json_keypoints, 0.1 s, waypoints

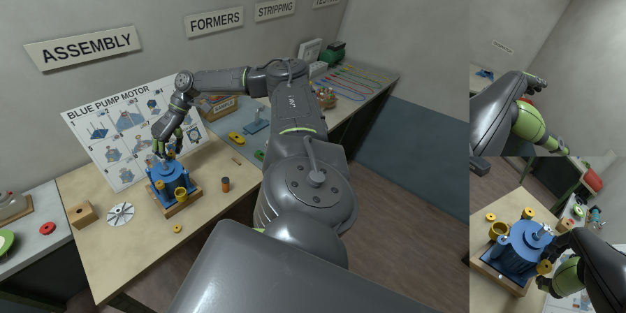R 442 -418 963, 2 7 -100, 31 95 7, 26, tips 15 26 124, 24 68 126, 6 67 125, -10 40 66, -21 39 59. L 432 334 1412, 95 -26 -16, -30 -91 -29, 96, tips 15 12 123, 21 -106 124, 4 -106 125, -13 -107 122, -28 -104 102. Base. Head -65 45. Camera 55 -74 1429, 30 -64 -71, -91 -43 0
{"right": {"points": [439.7, -426.4, 1082.2, 435.0, -440.2, 960.9, 449.5, -396.1, 964.2], "thumb": [14.5, 25.9, 124.2], "index": [23.6, 67.7, 125.9], "middle": [6.2, 67.2, 125.5], "ring": [-9.6, 40.3, 65.5], "little": [-21.5, 38.9, 59.1]}, "left": {"points": [318.1, 365.8, 1431.0, 414.9, 281.5, 1395.1, 449.7, 386.9, 1429.0], "thumb": [15.0, 12.0, 123.1], "index": [21.1, -105.6, 124.2], "middle": [4.0, -106.2, 125.3], "ring": [-12.6, -106.9, 121.5], "little": [-28.2, -104.4, 102.2]}, "base": [0.0, 0.0, 0.000], "head": [-1.131, 0.792]}

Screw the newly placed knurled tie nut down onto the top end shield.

{"right": {"points": [445.9, -425.7, 1081.8, 448.4, -439.7, 960.5, 439.8, -394.6, 963.8], "thumb": [14.8, 26.2, 125.0], "index": [23.5, 67.5, 125.8], "middle": [6.2, 67.1, 125.5], "ring": [-9.6, 40.4, 65.0], "little": [-21.3, 38.9, 59.1]}, "left": {"points": [318.5, 366.0, 1430.5, 415.3, 281.7, 1394.7, 450.1, 387.1, 1428.5]}, "base": [0.1, 0.6, 0.000], "head": [-1.123, 0.792]}
